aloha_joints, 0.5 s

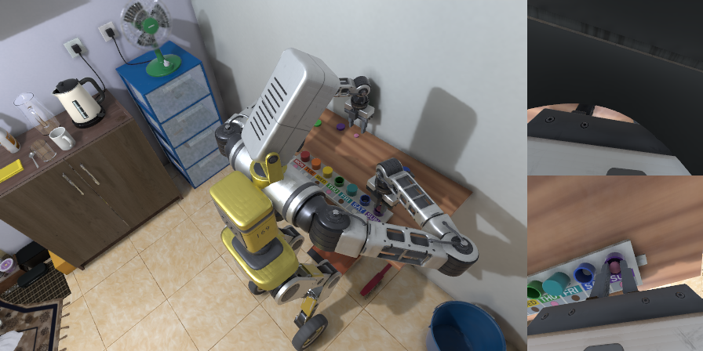R joints 71 53 -83 126 -104 90 -102, 343 -178 49, 0 0 -100, -10 -100 0, 19. L joints 87 17 -98 53 -87 81 -140, 584 139 57, 0 0 -100, 7 -100 0, 51. Torso joints 371. Base. Camera -236 -494 1047, 29 56 -78, 78 -61 -15
[1.519, 0.297, -1.702, 0.921, -1.522, 1.419, -2.447, 0.47, 1.237, 0.920, -1.446, 2.190, -1.815, 1.569, -1.786, 0.17, 0.371, 0.000, 0.000, 0.000]

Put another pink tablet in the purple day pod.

[1.480, 0.285, -1.711, 0.894, -1.537, 1.382, -2.458, 0.30, 1.236, 0.918, -1.448, 2.188, -1.818, 1.569, -1.785, 0.31, 0.370, 0.000, 0.000, 0.000]
